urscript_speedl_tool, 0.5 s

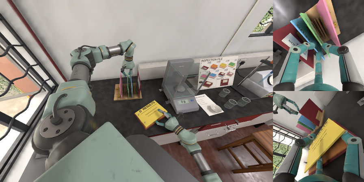R 174 600 367, -54 11 84, 14 99 -4, 72, tips 0 -17 152, 45 34 148, -49 33 147. L -71 452 637, -10 99 11, -99 -9 -10, 24, tips 0 20 147, 18 -10 146, -18 -10 147. Base. Head 43 45. Camera 1529, 0 71 70, 100 0 0

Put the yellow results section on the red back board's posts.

speedl(in_tool([-0.001, 0.000, -0.008, 0.00, 0.00, 0.00]), a=5) # right
rq_move(113) # right
set_thumb([0.000, 0.000, 0.000]) # right
set_index([-0.006, -0.001, -0.002]) # right
set_middle([0.000, 0.000, 0.000]) # right
speedl(in_tool([0.002, 0.001, 0.016, 0.00, 0.00, 0.00]), a=5) # left
rq_move(211) # left
set_thumb([0.000, 0.000, 0.000]) # left
set_index([0.000, 0.000, 0.000]) # left
set_middle([0.000, 0.000, 0.000]) # left
set_base([0.000, 0.000, 0.000])
set_head([0.00, 0.00])
